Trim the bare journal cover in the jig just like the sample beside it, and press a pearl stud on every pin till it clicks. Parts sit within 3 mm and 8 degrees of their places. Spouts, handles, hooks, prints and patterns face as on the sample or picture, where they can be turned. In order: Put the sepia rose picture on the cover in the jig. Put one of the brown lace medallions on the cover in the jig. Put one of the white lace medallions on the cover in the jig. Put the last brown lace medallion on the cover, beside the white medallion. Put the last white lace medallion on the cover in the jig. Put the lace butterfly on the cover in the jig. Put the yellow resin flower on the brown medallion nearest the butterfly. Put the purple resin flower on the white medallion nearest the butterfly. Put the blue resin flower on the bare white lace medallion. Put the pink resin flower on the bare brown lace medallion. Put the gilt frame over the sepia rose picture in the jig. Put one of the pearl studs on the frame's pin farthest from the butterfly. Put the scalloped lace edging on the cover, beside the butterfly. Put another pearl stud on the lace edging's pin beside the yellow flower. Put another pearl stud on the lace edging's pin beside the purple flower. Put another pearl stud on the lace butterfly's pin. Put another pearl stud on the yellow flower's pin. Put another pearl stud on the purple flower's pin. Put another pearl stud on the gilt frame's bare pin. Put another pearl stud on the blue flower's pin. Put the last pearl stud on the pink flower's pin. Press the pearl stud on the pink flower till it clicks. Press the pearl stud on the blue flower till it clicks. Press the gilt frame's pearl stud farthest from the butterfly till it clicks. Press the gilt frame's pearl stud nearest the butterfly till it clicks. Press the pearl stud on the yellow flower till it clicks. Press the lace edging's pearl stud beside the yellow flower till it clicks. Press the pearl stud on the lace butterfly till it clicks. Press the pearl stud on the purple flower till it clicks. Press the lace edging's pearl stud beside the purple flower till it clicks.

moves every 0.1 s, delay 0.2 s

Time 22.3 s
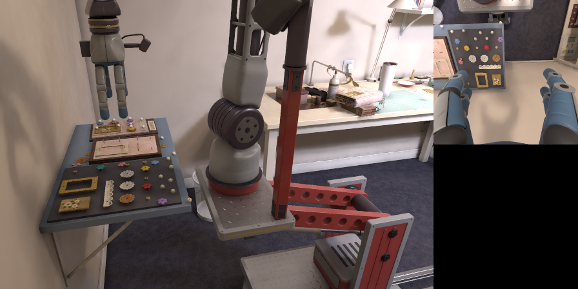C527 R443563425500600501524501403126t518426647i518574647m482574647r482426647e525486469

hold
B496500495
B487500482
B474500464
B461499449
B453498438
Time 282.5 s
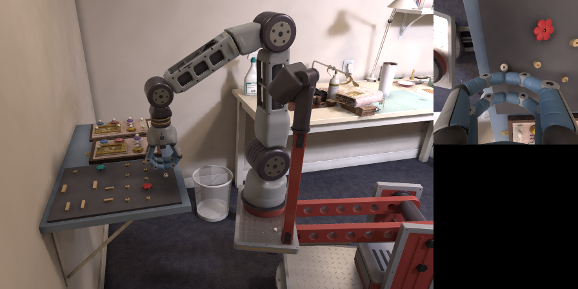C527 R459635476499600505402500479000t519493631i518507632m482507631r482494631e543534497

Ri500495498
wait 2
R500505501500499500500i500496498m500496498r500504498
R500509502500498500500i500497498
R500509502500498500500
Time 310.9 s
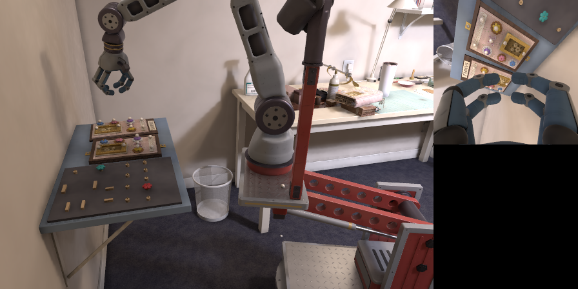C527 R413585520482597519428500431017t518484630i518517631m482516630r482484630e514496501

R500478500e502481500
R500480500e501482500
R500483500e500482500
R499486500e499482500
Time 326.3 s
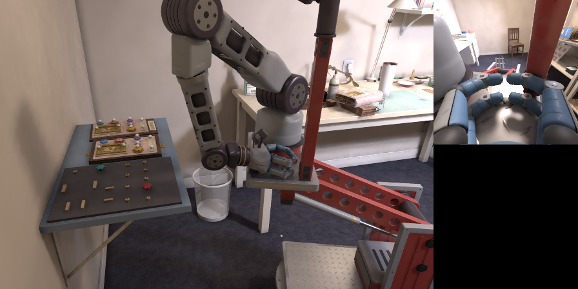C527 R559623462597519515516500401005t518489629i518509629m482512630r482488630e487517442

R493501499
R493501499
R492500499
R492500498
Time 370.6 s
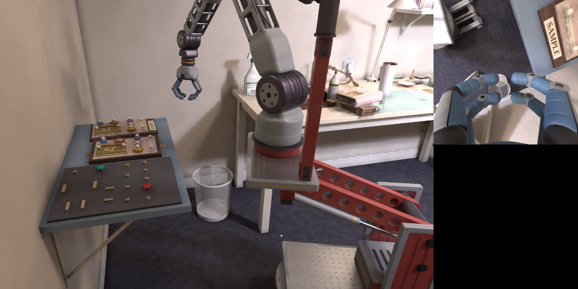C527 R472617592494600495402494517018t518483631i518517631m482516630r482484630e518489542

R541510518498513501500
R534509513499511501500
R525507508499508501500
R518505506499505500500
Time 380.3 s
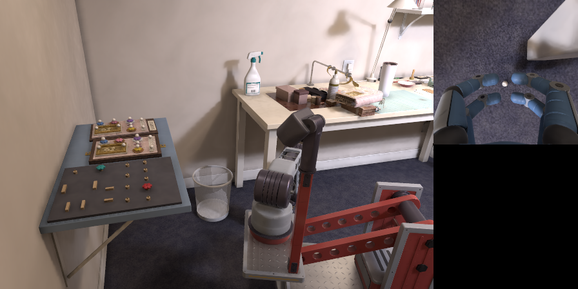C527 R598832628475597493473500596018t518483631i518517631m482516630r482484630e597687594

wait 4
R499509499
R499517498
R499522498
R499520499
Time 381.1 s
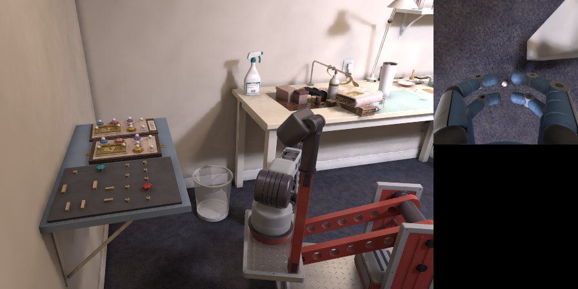C527 R598833628475597493473500596018t518483631i518517631m482516630r482484630e596688594

R499517499
R500512499
R500507499
R500502500
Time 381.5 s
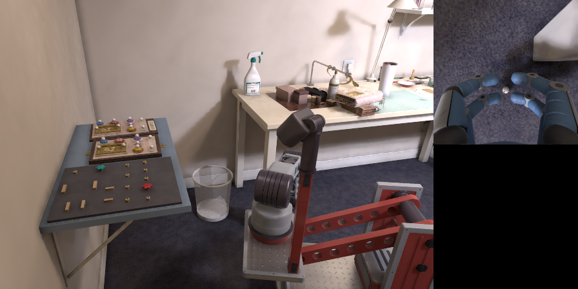C527 R598841627475597493473500596018t518483631i518517631m482516630r482484630e596697593

hold
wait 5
R500501500
R499503500
R498505500
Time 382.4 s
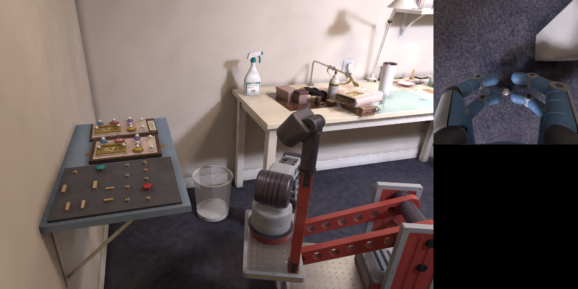C527 R598843627475597493473500596018t518483631i518517631m482516630r482484630e596699592

R498506500
R499506500
R500505500
R500504500
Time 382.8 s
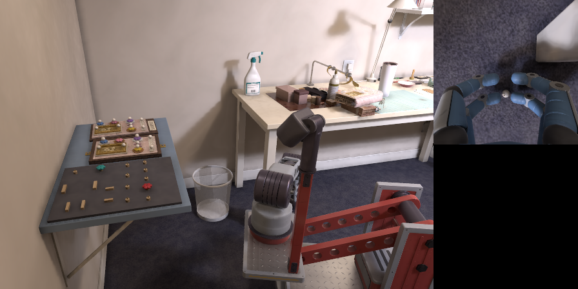C527 R597845627475597493473500596018t518483631i518517631m482516630r482484630e595700592

R500504500
R500504500
R500504500
R500504500
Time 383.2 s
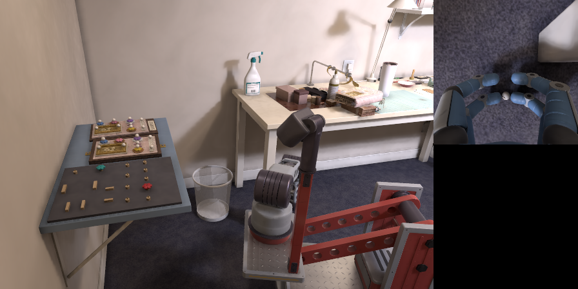C527 R597847627475597493473500596018t518483631i518517631m482516630r482484630e595703591

R500504500
R500500500
Rm500501501r500499501
hold
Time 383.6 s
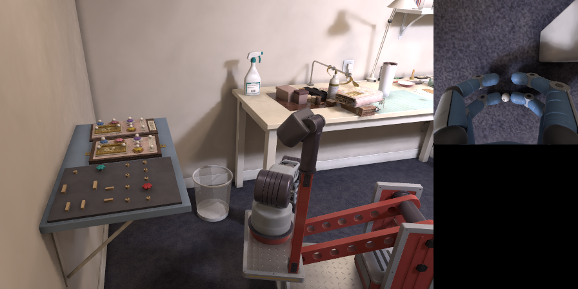C527 R597848627475597493473500596018t518483631i518517631m482516630r482484630e594704591

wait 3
Rt500502500i500499500m500500501r500501501
R500500500t500505500i500495500m500496500r500504500
Rt500505500i500495500m500495500r500505500
R500500500t500504500i500495500m500495500r500505500
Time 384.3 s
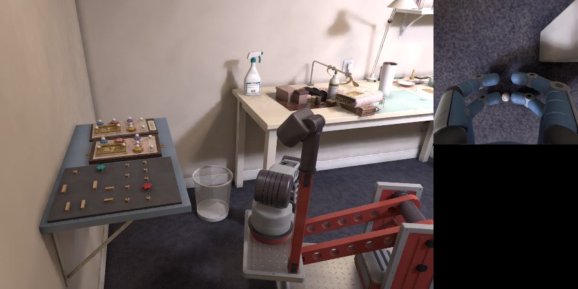C527 R597848627475597493473500596016t518484631i518516631m482516631r482484631e595704591

Rt500499499i500499499m500499499r500501499
Rt500499499i500498498m500497498r500503498
hold
hold
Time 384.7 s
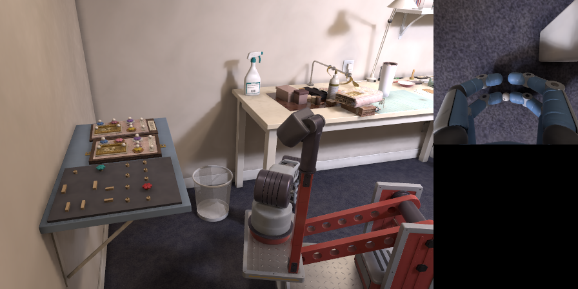C527 R597848627475597493473500596008t518487630i518512630m482513631r482487631e595704591

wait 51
R500498500
R500496500
R500496500
hold
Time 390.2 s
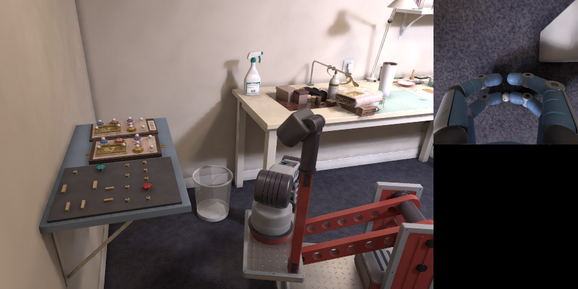C527 R597848627475597493473500596007t518487630i518510629m482513630r482487630e595704591

hold
hold
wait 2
R500495500
R499488500
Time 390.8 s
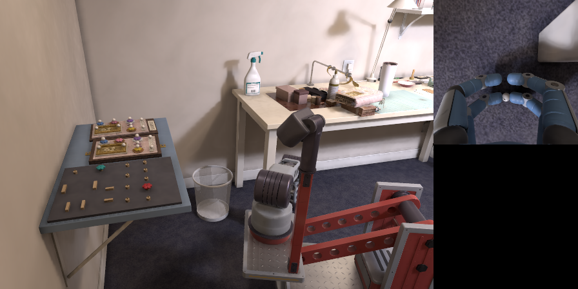C527 R597847627475597493473500596007t518487630i518510629m482513630r482487630e595702591

R499479499
R498472496
R496463489
R492458482500500501500
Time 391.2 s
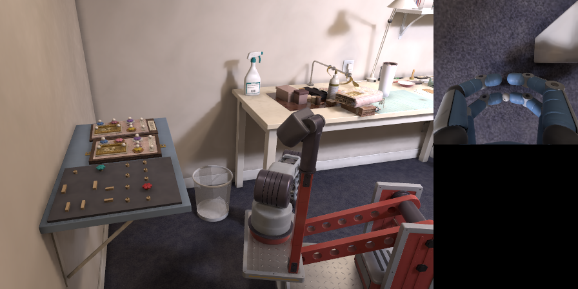C527 R597840627475597493473500596007t518487630i518510629m482513630r482487630e595697593

R488457474500498503500
R484460468499497505500
R478463466499496506500
R473464468500495506500
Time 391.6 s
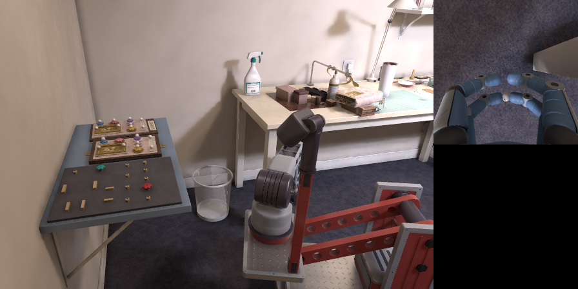C527 R593823618473596493472499596007t518487630i518510629m482513630r482487630e597676595

R468465473501494505500
R464465478501494504500
R460465483501493503500
R459465487501493501500
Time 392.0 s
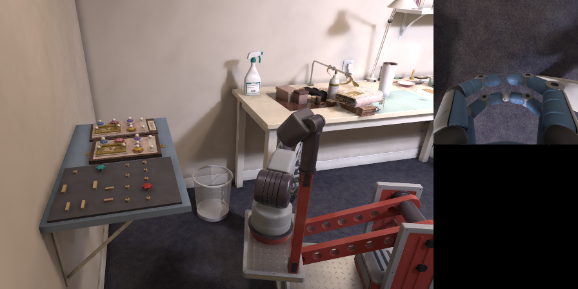C527 R580808606466594492465495594007t518487630i518510629m482513630r482487630e595658595

R458466490501493500500
R457466491501492500500
R457466491502492499500
R457465492502492499500
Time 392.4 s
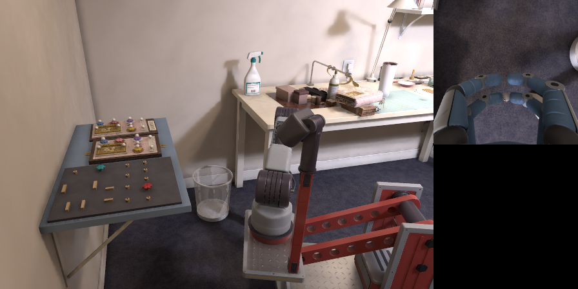C527 R563793601466594491456493589007t518487630i518510629m482513630r482487630e583642596

R457464493502492500500
R458464494502493500500
R459463494502493500500
R460462495502493501500
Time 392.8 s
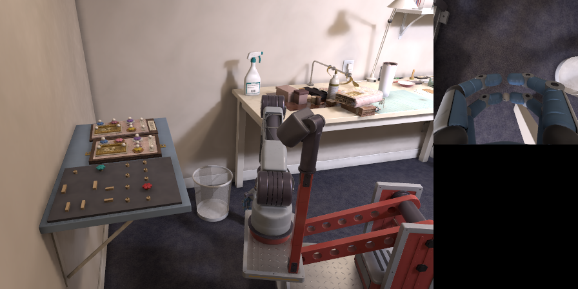C527 R545778598469595490446491583007t518487630i518510629m482513630r482487630e565627594

R461461496502493502500
R463460496501493503500
R465458497501493503500
R466456496501493503500
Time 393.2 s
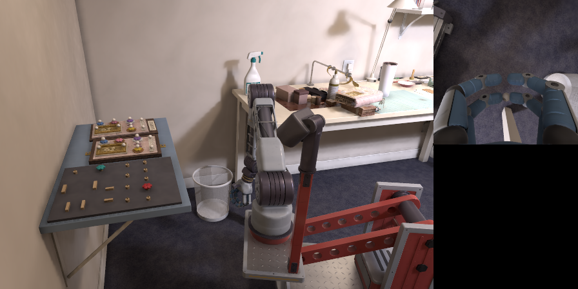C527 R528762596469595490438487577007t518487630i518510629m482513630r482487630e549611585

R468454496500493502500
R470453495499492502500
R473452495499492501500
R476451494499492500500
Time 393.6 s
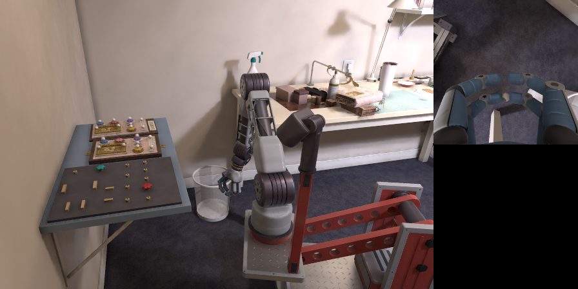C527 R514742594467594488430485570007t518487630i518510629m482513630r482487630e541597572

R480449493499491498500
R484447493499491497500
R487446492500491495500
R489446492500490494500
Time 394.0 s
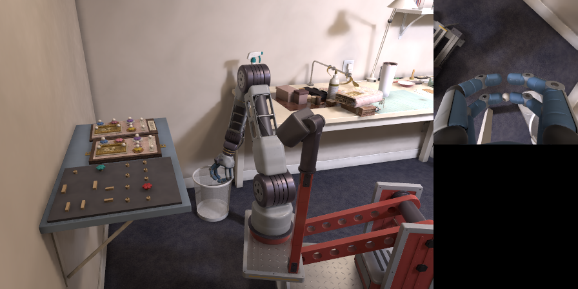C527 R504721591471594483422487561007t518487630i518510629m482513630r482487630e537584555

R491446492501490493500
R493446492501491493500
R493446490502491493500
R492447488502490493500
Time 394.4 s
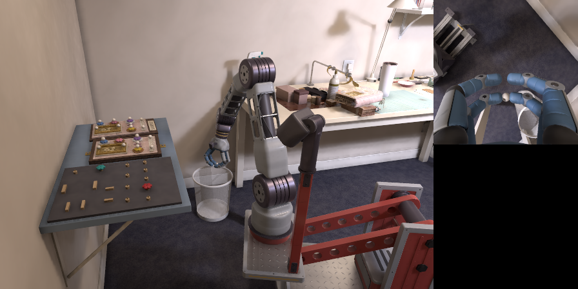C527 R501698588483597481413494549007t518487630i518510629m482513630r482487630e538575538

R490447486501489495500
R488448484500489496500
R487450480500488498500
R486452477500487499500
